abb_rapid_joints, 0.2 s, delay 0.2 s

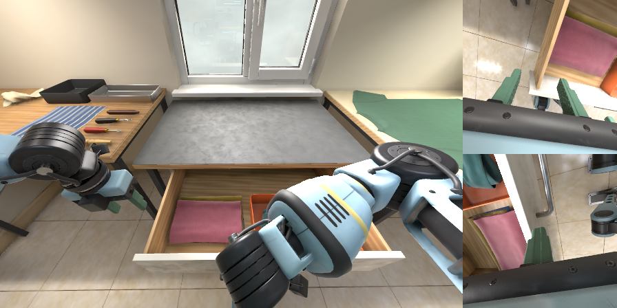R joints 119 14 -100 134 68 -92 31, 322 -26 165, 19 -1 -98, -98 0 -19, 0. L joints 148 63 -114 128 -87 74 68, 439 263 242, 8 -8 -99, 7 -99 9, 60. Torso joints 259. Base. Head 0 43. Camera 241 0 611, 73 0 -68, 0 -100 0
T_ROB_R: MoveAbsJ [118.8,13.7,-100.0,133.6,67.9,-92.3,31.1], vmax, fine, tool0;
T_ROB_R: g_MoveTo 0.0;
T_ROB_L: MoveAbsJ [148.3,62.9,-114.4,128.1,-86.8,74.2,67.6], vmax, fine, tool0;
T_ROB_L: g_MoveTo 59.7;
Set_torso [258.8];
Set_base [0.0,0.0,0.0];
Set_head [-0.1,43.0];

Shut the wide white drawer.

T_ROB_R: MoveAbsJ [115.4,13.1,-104.8,132.3,61.1,-91.1,31.9], vmax, fine, tool0;
T_ROB_L: MoveAbsJ [149.1,65.8,-114.0,129.0,-86.3,75.4,65.6], vmax, fine, tool0;
Set_base [0.2,0.0,0.0];
